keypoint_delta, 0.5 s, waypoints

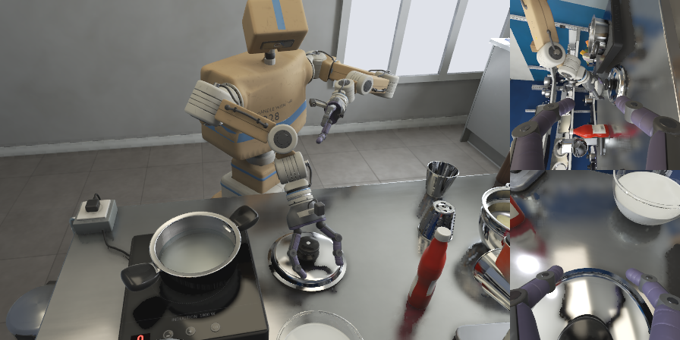R 146 659 582, 27 70 -66, -92 0 -38, 77, tips 0 -47 146, 0 47 147. L 198 537 995, -44 17 -88, -8 97 23, 50, tips 0 34 146, 0 -33 147. Camera 715, 0 56 83, 100 0 0

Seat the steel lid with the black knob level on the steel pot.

R501500515t500500500i500500500 L500500500499504501500496499t500500500i500500500
